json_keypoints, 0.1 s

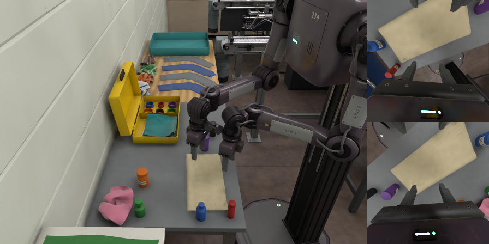R 463 -36 122, 0 0 -100, 64 76 0, 59. L 364 48 121, 0 0 -100, -64 -77 0, 59. Base. Camera 679 816 905, -15 -80 -59, -98 19 -2
{"right": {"points": [463.4, -36.3, 241.6, 437.7, -66.2, 121.5, 488.6, -5.8, 121.6]}, "left": {"points": [363.9, 47.6, 241.3, 339.1, 17.5, 121.2, 389.6, 78.2, 121.5]}, "base": [0.0, 0.0, 0.000]}

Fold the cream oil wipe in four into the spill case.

{"right": {"points": [464.3, -36.1, 241.3, 438.5, -65.9, 121.2, 489.3, -5.4, 121.3]}, "left": {"points": [364.4, 47.6, 240.5, 339.5, 17.4, 120.4, 390.0, 78.1, 120.7]}, "base": [10.1, -48.2, 0.115]}
